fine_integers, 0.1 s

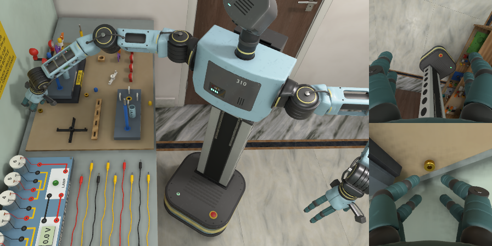R 403 -755 63, 5 -43 -90, 99 11 0, 31, tips 18 -24 131, 19 23 131, -19 24 131, -19 -23 131. L 252 468 195, 0 0 -100, 77 -64 0, 112, tips 19 66 131, 19 -66 131, -19 -66 131, -19 66 131. Base. Camera 880 195 1139, -56 -26 -79, -51 85 8
40316,-75520,6336,18496,20753,-4246,3089,1845,-2362,13080,1857,2347,13141,-1857,2354,13142,-1857,-2301,13139,25169,46846,19468,28455,13243,-18,11170,1857,6611,13104,1857,-6614,13101,-1857,-6613,13101,-1857,6615,13101,0,0,0

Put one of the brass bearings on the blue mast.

40466,-75832,5698,18652,20590,-4316,3144,1845,-2396,13072,1857,2338,13147,-1857,2283,13130,-1857,-2310,13133,25145,46845,19447,28445,13239,-46,11170,1857,6611,13103,1857,-6614,13101,-1857,-6613,13101,-1857,6615,13100,-5,-1,1
